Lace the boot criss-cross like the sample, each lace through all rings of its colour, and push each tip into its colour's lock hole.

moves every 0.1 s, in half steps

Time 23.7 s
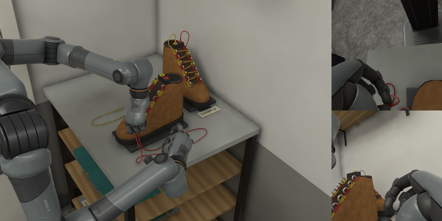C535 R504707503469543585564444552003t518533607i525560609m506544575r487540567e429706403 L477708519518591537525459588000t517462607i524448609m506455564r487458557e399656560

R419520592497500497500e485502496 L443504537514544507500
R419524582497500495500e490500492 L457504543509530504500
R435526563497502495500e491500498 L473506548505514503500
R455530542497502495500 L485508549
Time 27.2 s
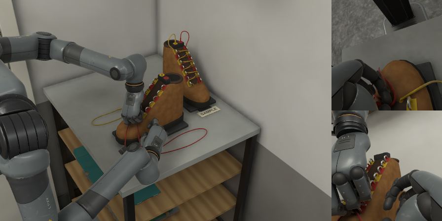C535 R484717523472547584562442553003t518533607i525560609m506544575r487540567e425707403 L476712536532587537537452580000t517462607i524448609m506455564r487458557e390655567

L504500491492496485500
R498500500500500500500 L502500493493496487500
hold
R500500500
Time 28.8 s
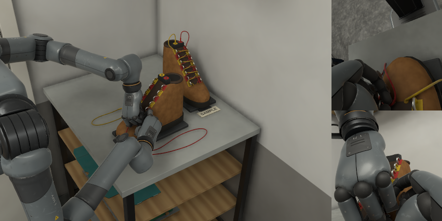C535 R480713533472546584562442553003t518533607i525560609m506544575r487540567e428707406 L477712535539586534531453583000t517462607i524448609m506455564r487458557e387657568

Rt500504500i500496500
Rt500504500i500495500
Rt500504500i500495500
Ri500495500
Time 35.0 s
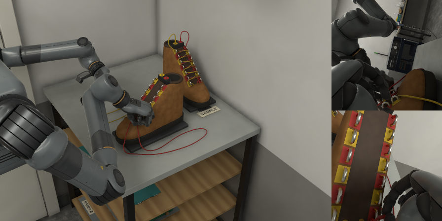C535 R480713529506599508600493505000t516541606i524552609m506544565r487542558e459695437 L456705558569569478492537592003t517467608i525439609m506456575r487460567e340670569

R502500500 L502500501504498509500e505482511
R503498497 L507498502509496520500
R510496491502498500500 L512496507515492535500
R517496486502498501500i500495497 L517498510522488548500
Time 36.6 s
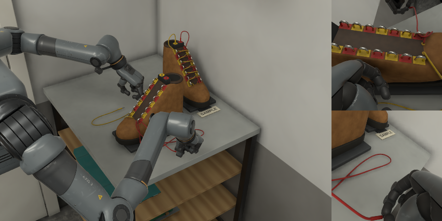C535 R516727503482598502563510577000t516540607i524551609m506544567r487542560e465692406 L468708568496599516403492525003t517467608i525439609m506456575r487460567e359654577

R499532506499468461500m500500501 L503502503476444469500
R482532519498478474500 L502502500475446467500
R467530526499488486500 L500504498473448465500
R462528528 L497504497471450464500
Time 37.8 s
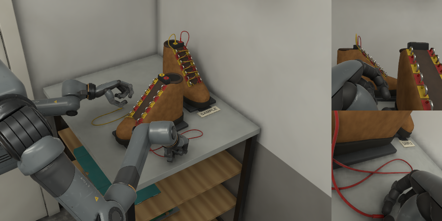C535 R508736510499600500553501585000t516537607i525554609m506544568r487542560e461695406 L465709561580555475445549432003t517467608i525439609m506456575r487460567e329700531

R475494500t501493500i501510500m500500504r500499503 L485514479479520456500
R471494499t501495500i501507500m500500505r500499504 L494514483486524466500
R477496499m500500504r500499504 L505512486493518479500
R487500499m500500503r500499503 L514512488496508491500
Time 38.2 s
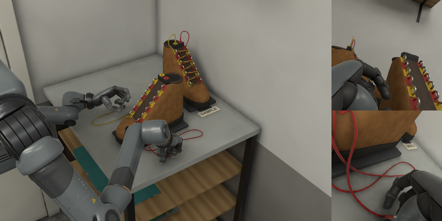C535 R502736510499600500553501585006t517531607i525562609m506544573r487540565e458696405 L465711557585534459447555435003t517467608i525439609m506456575r487460567e328699533

R496500499 L512506491
Rr500500501 L505502497500502500500
hold
hold
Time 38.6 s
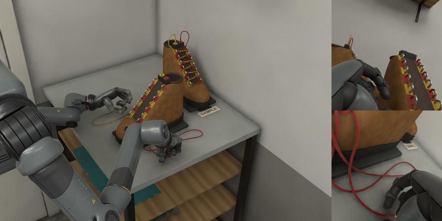C535 R502736510499600500553501585006t517531607i525562609m506544574r487540566e458697405 L466712556585533458447555436003t517467608i525439609m506456575r487460567e330699533

R500500500
hold
hold
hold
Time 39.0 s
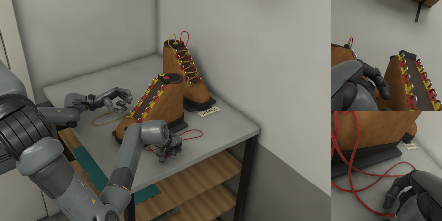C535 R502736510499600500553501585006t517531607i525562609m506544574r487540566e458697405 L466712556585533458447555436003t517467608i525439609m506456575r487460567e330699533

hold
hold
hold
hold
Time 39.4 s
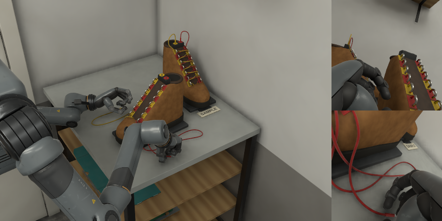C535 R502736510499600500553501585006t517531607i525562609m506544574r487540566e458697405 L466712556585533458447555436003t517467608i525439609m506456575r487460567e330699533

hold
hold
hold
hold
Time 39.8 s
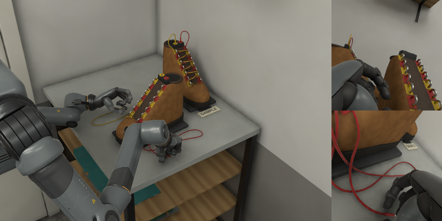C535 R502736510499600500553501585006t517531607i525562609m506544574r487540566e458697405 L466712556585533458447555436003t517467608i525439609m506456575r487460567e330699533

hold
hold
hold
hold
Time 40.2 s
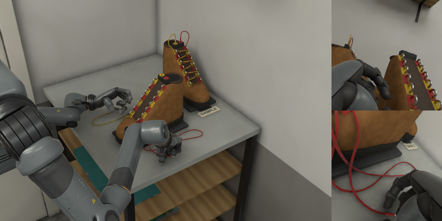C535 R502736510499600500553501585006t517531607i525562609m506544574r487540566e458697405 L466712556585533458447555436003t517467608i525439609m506456575r487460567e330699533

hold
hold
hold
hold
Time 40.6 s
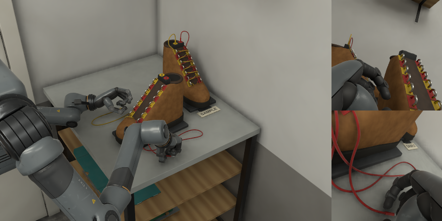C535 R502736510499600500553501585006t517531607i525562609m506544574r487540566e458697405 L466712556585533458447555436003t517467608i525439609m506456575r487460567e330699533

hold
hold
hold
hold
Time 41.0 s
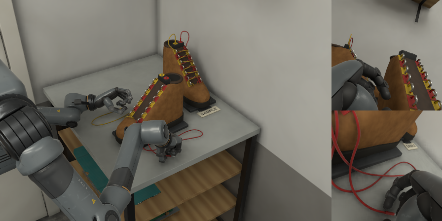C535 R502736510499600500553501585006t517531607i525562609m506544574r487540566e458697405 L466712556585533458447555436003t517467608i525439609m506456575r487460567e330699533

hold
hold
hold
hold
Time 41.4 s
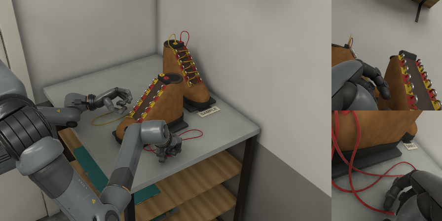C535 R502736510499600500553501585006t517531607i525562609m506544574r487540566e458697405 L466712556585533458447555436003t517467608i525439609m506456575r487460567e330699533

hold
hold
hold
hold
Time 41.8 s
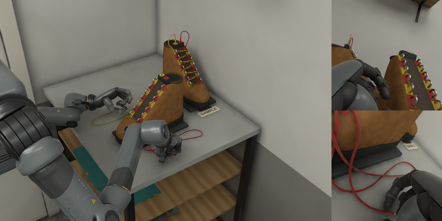C535 R502736510499600500553501585006t517531607i525562609m506544574r487540566e458697405 L466712556585533458447555436003t517467608i525439609m506456575r487460567e330699533

hold
R500500502500504498500
R503500505500512498500
R508500506500520500500
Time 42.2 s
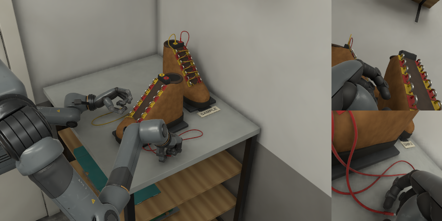C535 R503736510500600500558500582006t517531607i525562609m506544574r487540566e457697406 L466712556585533458447555436003t517467608i525439609m506456575r487460567e330699533

R508498508502522500500
R506500509501516498500
R503506503500508498500
R502506500
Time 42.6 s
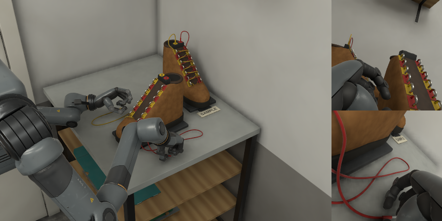C535 R504736512500600500566500575006t517531607i525562609m506544574r487540566e455699409 L466712556585533458447555436003t517467608i525439609m506456575r487460567e330699533

R500504500
R498502500
hold
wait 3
R498502499500496502500
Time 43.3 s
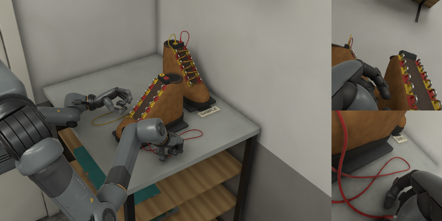C535 R504737512501600500566499576006t517531607i525562609m506544574r487540566e455699409 L466712556585533458447555436003t517467608i525439609m506456575r487460567e330699533

Rt500504500i499495500
hold
hold
Rt500503500i499496500
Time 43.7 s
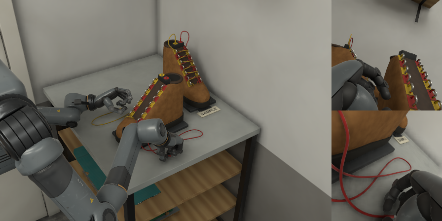C535 R503737512500600501564500577000t517534607i525558608m506544574r487540566e455699408 L466712556585533458447555436003t517467608i525439609m506456575r487460567e330699533

Ri499496501
Ri499496501
Rt500503500i499495500
Rt500504501
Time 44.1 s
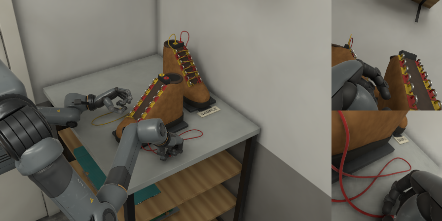C535 R503737512500600501564500577000t517537607i524553609m506544574r487540566e455699408 L466712556585533458447555436003t517467608i525439609m506456575r487460567e330699533

Rt500499500i500499500
Rt501502499i500497498
Rt501505497i499494496m500500497r500500497
Rt501507497i499492496
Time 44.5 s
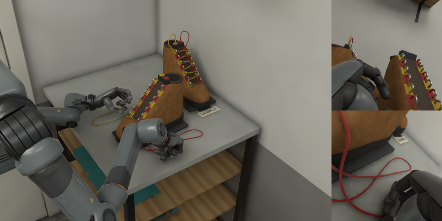C535 R503737512500600501564500577000t517537607i524552609m506544574r487540566e455699408 L466712556585533458447555436003t517467608i525439609m506456575r487460567e330699533

R500500500m500500497r500500497
Rm500500497r500500497
Rt502507497m500500497r500500497
Rm500500497r500500497
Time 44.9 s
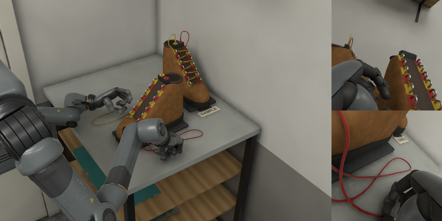C535 R503737512500600500564500577000t516537607i524551609m506544569r487540561e455699409 L466712556585533458447555436003t517467608i525439609m506456575r487460567e330699533

hold
Rm500500497r500501497
hold
hold
Rm500500497r500501499
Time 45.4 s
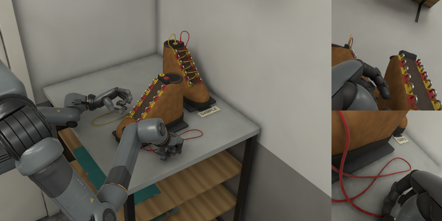C535 R503737512500600500564500577000t516537607i524551609m506544566r487541558e455699409 L466712556585533458447555436003t517467608i525439609m506456575r487460567e330699533

R500498500
R500494500500498500500
R500486500498492499500
R500474502494478499500
